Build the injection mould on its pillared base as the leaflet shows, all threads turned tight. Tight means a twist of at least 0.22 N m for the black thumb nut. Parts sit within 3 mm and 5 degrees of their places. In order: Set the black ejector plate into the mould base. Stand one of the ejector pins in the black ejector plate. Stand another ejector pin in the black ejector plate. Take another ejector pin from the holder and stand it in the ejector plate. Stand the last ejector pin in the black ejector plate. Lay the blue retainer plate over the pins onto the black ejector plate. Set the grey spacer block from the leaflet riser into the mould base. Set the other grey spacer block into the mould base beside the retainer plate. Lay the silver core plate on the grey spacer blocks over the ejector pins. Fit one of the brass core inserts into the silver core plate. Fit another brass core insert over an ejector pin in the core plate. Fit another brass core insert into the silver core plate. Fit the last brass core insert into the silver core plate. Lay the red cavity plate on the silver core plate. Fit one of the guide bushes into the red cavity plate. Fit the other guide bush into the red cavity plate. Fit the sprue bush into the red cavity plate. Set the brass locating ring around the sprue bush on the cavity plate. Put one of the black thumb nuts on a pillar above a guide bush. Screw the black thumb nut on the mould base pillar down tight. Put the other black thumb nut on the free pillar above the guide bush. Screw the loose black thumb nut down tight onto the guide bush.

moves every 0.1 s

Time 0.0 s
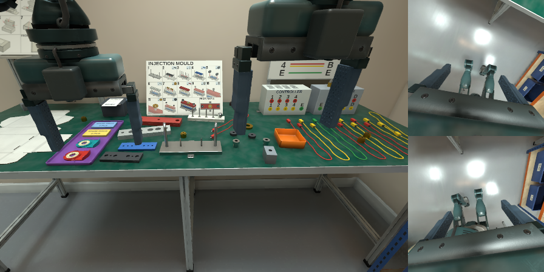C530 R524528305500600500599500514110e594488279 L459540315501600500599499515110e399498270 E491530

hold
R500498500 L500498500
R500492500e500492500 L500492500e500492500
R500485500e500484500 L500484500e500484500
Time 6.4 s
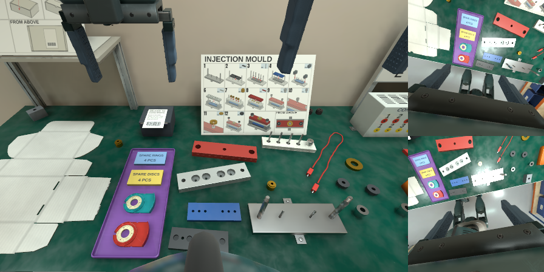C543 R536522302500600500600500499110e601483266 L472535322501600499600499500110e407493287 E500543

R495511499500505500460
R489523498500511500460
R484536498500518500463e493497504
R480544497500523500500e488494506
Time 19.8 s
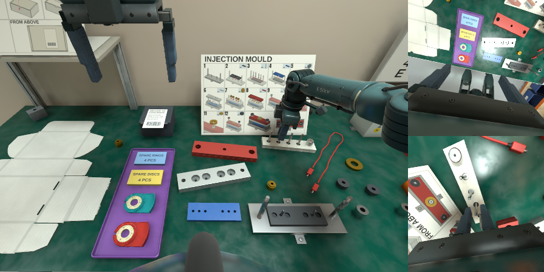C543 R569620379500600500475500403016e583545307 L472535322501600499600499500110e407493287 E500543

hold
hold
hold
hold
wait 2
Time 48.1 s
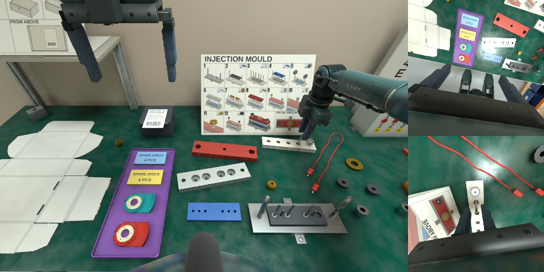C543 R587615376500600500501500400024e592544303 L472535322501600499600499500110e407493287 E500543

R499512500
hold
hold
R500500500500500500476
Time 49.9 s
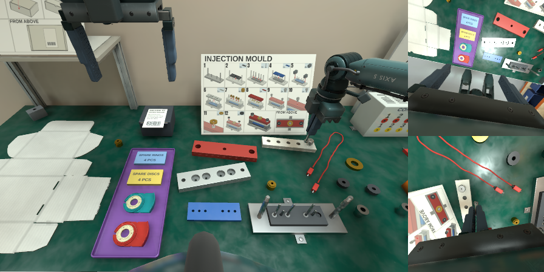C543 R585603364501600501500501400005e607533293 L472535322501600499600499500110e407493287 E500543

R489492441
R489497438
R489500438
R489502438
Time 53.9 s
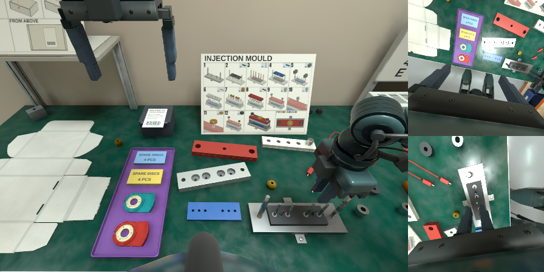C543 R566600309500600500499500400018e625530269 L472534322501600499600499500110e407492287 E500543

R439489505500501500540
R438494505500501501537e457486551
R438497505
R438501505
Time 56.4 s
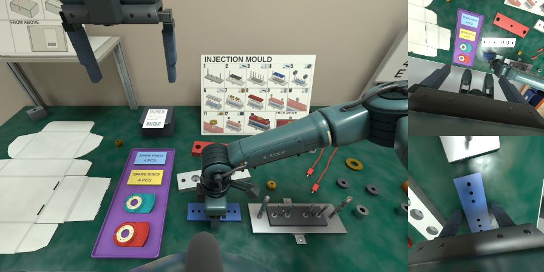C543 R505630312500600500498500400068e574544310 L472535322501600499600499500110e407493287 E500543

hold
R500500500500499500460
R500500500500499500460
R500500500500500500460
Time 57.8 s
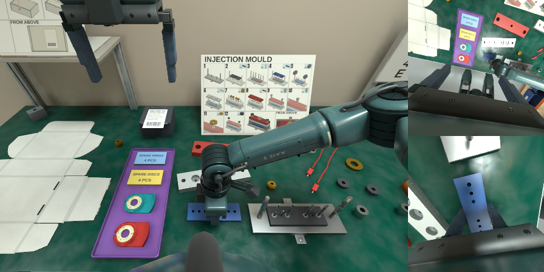C543 R506630312500600500499500400050e574544310 L472535322501600500600499500110e407493287 E500543

R500473500 L482518500500499500500
R499455501 L470530500500498500500
R500443501e508466497 L462538500500498500500
R503436501e511462494 L458542500500498500500
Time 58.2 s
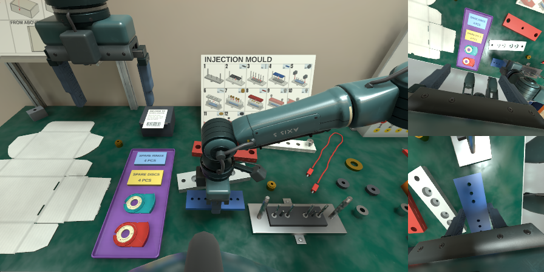C543 R506611312500600500499500400050e577534309 L459549322501600500600499502110e397500284 E500543

R510436501e518464490 L456544499500498500500
R525445504e531471484 L456545499500497500500
R541458508e544479478 L456544499500497501500
R554481511e551494474 L457544500500497501500
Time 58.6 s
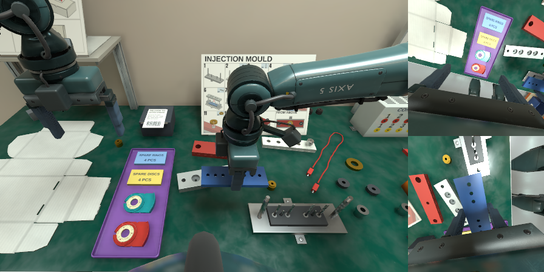C543 R518590315500600501499501400050e589522303 L441567322500600500600500506110e383511277 E500543

R561503512499500500500e552507471 L457544500500497501500
R562519512e548515470 L457543500
R560526512e543517469 L460539500500498500500
R557527511e537516469 L469530500
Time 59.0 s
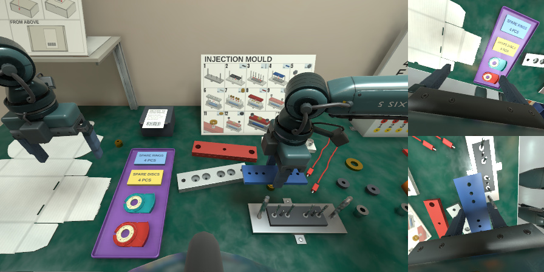C543 R544598320500600500499500400050e609526290 L423585323501600500600499510110e374522268 E500543

R554526510e530515471 L479521500
R543520508 L490510500500499501500
R529514505500500500500
R514507503 L500500500
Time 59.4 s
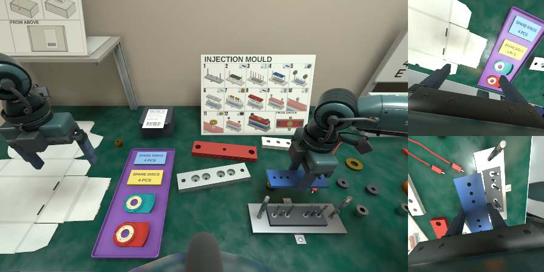C543 R560605323500600500499500400050e619532280 L420589323500600500599500511110e372525266 E500543

hold
hold
R500499500
R500499500
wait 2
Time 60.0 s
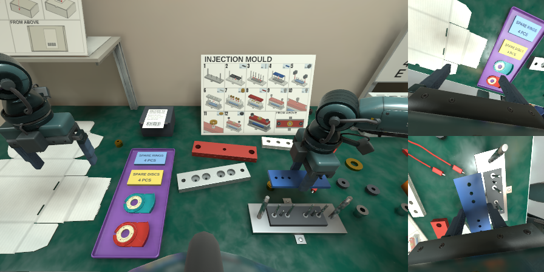C543 R560606323500600500499500400050e619532279 L420588323500600500599500511110e372525266 E500543

R499500491
R498500481
R498500472
R498501468
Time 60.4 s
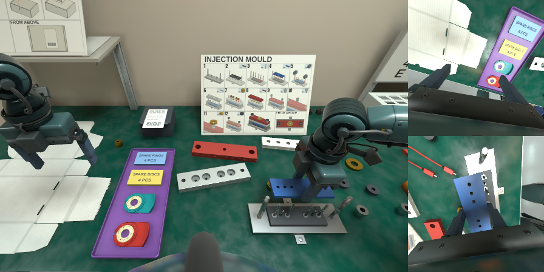C543 R559606315500600501499501400050e621533276 L420588323500600500599500511110e372525266 E500543

R499505473
R500508482
R502508491
R502507496
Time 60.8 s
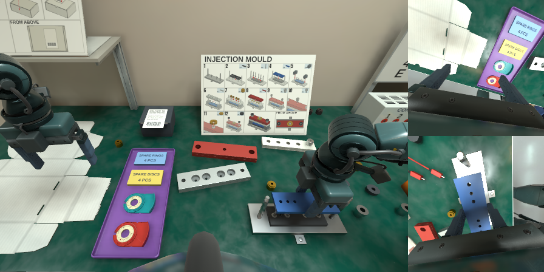C543 R560609308500600500499500400050e624534273 L420588323500600500599500511110e372525266 E500543

R501505499
R500504500
hold
hold
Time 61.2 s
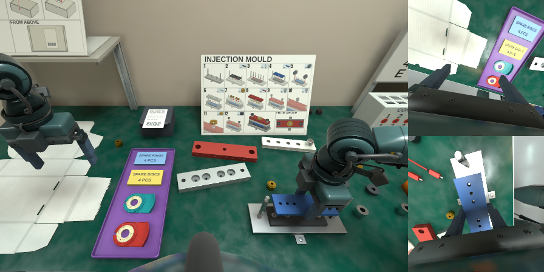C543 R560611308500600500499500400050e624535273 L420588323500600500599500511110e372525266 E500543

hold
R500509500e498500503
R500520500e495502507
R500527500e496508507
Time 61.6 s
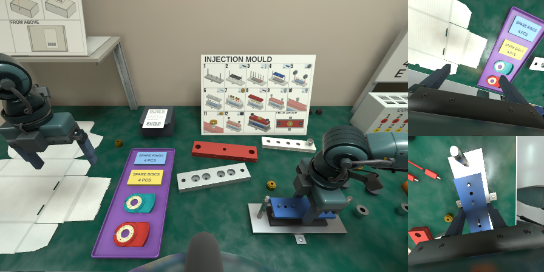C543 R560616308500600500499500400050e623535274 L420588323500600500599500511110e372525266 E500543

R500526500
R500520500
R500512500
R500505500
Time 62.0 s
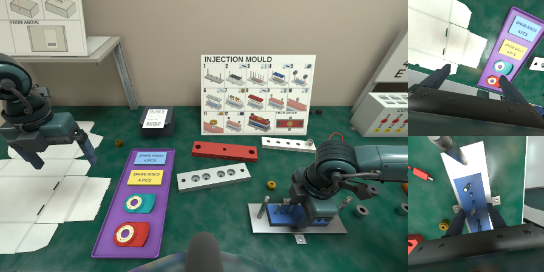C543 R560623308500600501499501400050e622539276 L420589323500600500599500511110e372525266 E500543

hold
hold
R500502500500500499512
hold
hold
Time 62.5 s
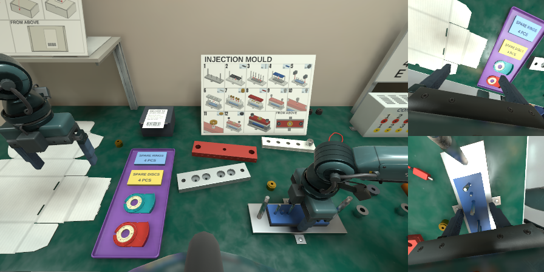C543 R560624308501600501499501400062e622539277 L420589323500600500599500511110e372525266 E500543

hold
R500493500
R500482500
R504469503500500501500
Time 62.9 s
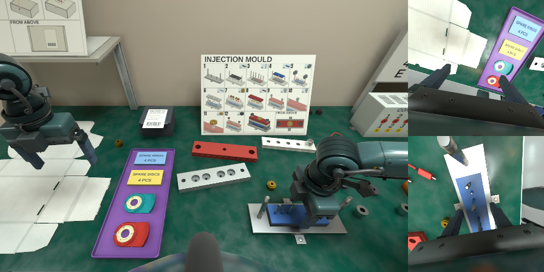C543 R560619308501600501499501400062e622538276 L420589323500600500599500511110e372525266 E500543

R509459507
R516455512
R523455516
R528459520499500500500
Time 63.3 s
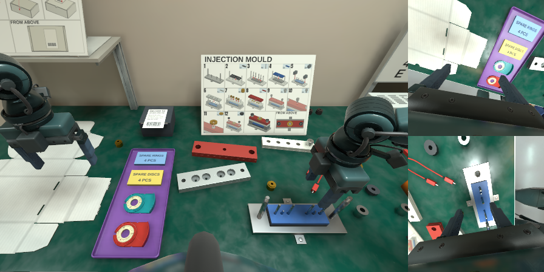C543 R568601314500600501499501400062e626533268 L420589323500600500599500511110e372525266 E500543

R531463522e504489488
R528469521
R522477517
R515486511
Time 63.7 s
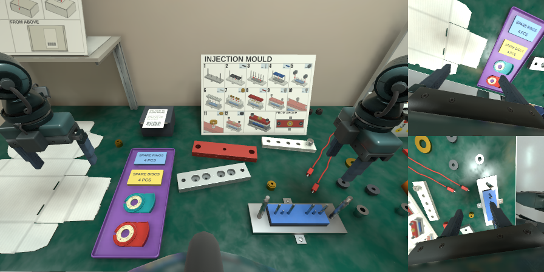C543 R578588321500600500499500400062e627530264 L420588323500600500599500511110e372525266 E500543

hold
R502499501500500500500
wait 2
B499501499
B498503496
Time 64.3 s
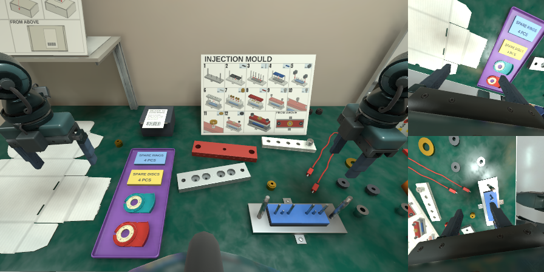C543 R579588322500600500499500400062e628529264 L420588323500600500599500511110e372525265 E500543

B496507491
B494511485
R499500500 B492515480
B490518475
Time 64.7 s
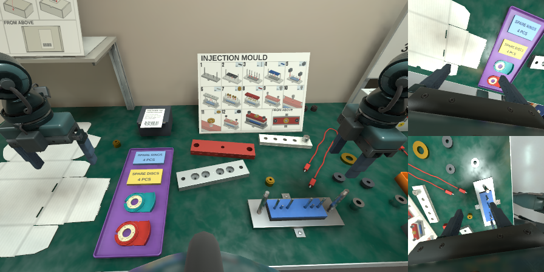C543 R579588322500600500499500400062e627529262 L420588323500600500599500511110e371525266 E500543

B488522471
B486525467
B484528463
L499500500 B483530459
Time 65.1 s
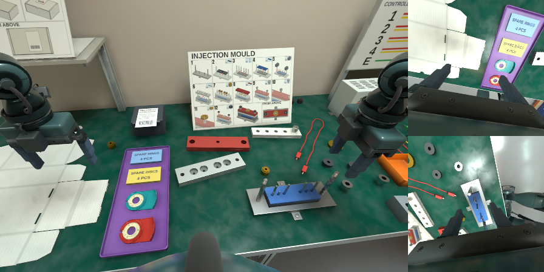C543 R579588322500600500499500400062e627529261 L420588323500600500599500511110e371525267 E500543

B482533456
B481536453
B480538450
B480539448
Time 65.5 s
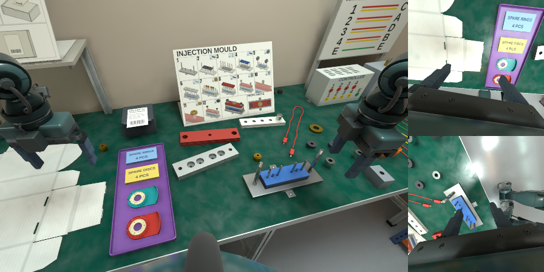C543 R579588322500600500499500400062e628529264 L420588323500600500599500511110e372525266 E500543

B479540447
B479541446
B479541445
B479541445
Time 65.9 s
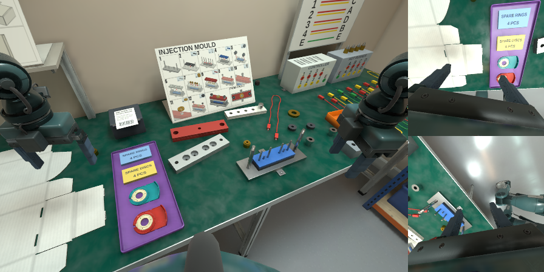C543 R579588322500600500499500400062e628529264 L420588323500600500599500511110e372525266 E500543

B478541446
B478541446
B479540448
B480538450
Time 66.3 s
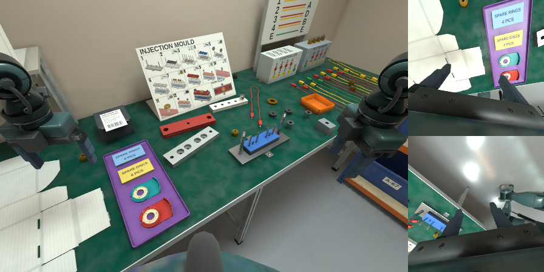C543 R579588322500600500499500400062e628529264 L420588323500600500599500511110e372525266 E500543

B481536452
B482534454
B483531457
B484529461
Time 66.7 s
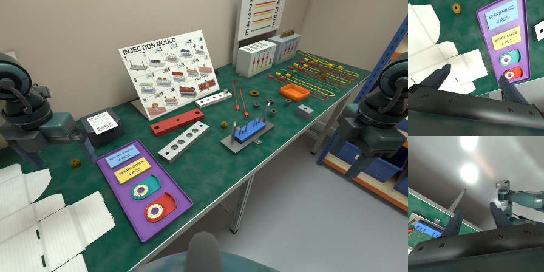C543 R579588322500600500499500400062e628529264 L420588323500600500599500511110e372525266 E500543

B486526465
B488523470
B489519474
B491516478
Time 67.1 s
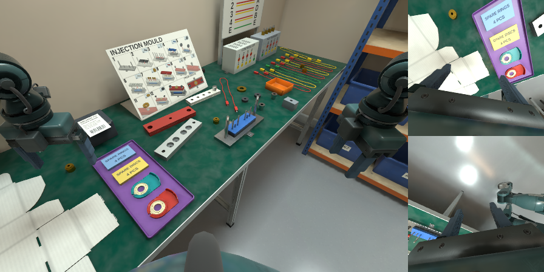C543 R579588322500600500499500400062e628529264 L420588323500600500599500511110e372525266 E500543

B493513483
B495509489
B497505494
hold
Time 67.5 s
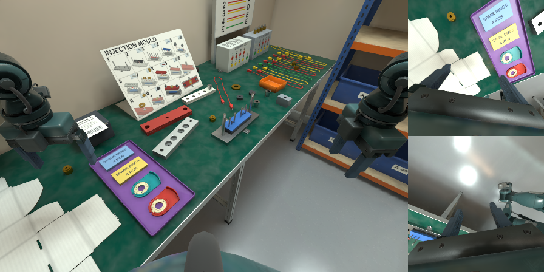C543 R579588322500600500499500400062e628529264 L420588323500600500599500511110e372525266 E500543

hold
hold
hold
E502500
